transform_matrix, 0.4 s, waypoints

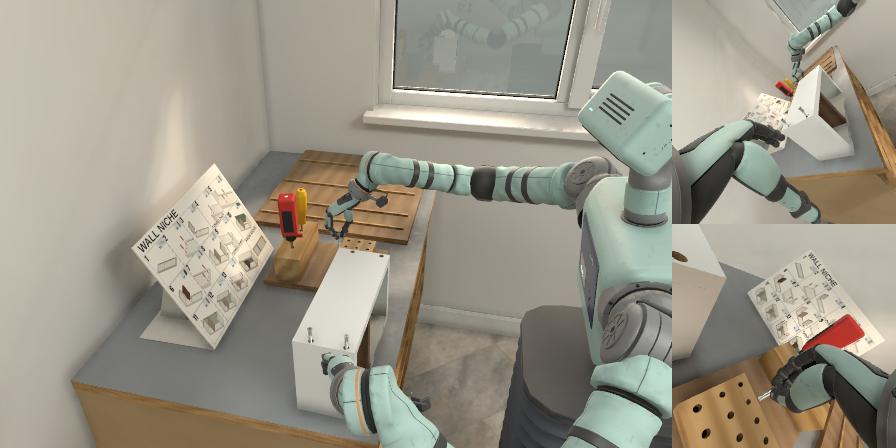R 633 -275 141, 0 0 -100, 94 34 0, 0, tips 13 34 103, 20 47 105, 6 44 104. L 480 314 234, 15 -21 -97, -55 79 -26, 81, tips 12 10 103, 20 -89 104, 5 -90 106. Base. Camera 330 887 912, 22 -82 -52, -97 -25 -2
right matrix: -0.340 0.941 0.003 0.633 0.941 0.340 0.000 -0.275 -0.001 0.003 -1.000 0.141; gripper: 0.000; thumb: 0.013 0.034 0.103; index: 0.020 0.047 0.105; middle: 0.006 0.044 0.104
left matrix: -0.819 -0.554 0.151 0.480 -0.574 0.792 -0.209 0.314 -0.004 -0.257 -0.966 0.234; gripper: 0.081; thumb: 0.012 0.010 0.103; index: 0.020 -0.089 0.104; middle: 0.005 -0.090 0.106
base: 0.000 0.000 0.000

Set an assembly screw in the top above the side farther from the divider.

right matrix: -0.340 0.941 0.002 0.629 0.941 0.340 0.001 -0.269 0.000 0.002 -1.000 0.227; thumb: 0.014 0.039 0.102; index: 0.019 0.044 0.103; middle: 0.005 0.043 0.103
left matrix: -0.819 -0.554 0.151 0.480 -0.574 0.792 -0.209 0.315 -0.004 -0.258 -0.966 0.234; middle: 0.005 -0.089 0.105
base: 0.001 0.000 0.000
